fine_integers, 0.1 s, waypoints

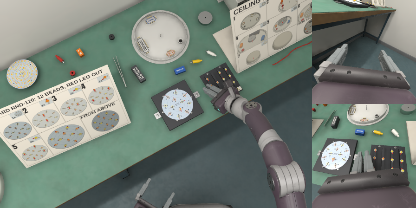R 648 18 852, 57 55 -61, 69 -72 0, 8. L 289 205 738, 82 -51 -26, -53 -85 2, 94. Base. Camera 238 216 2218, 25 0 -97, -2 -100 0
64791,1763,85196,-23765,-9586,-11656,776,28874,20510,73812,21742,-6017,16512,9400,0,0,0

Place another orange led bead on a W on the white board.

64275,4383,85396,-23659,-9794,-11579,791,28866,20496,73825,21746,-6033,16517,9400,-18,-13,-3
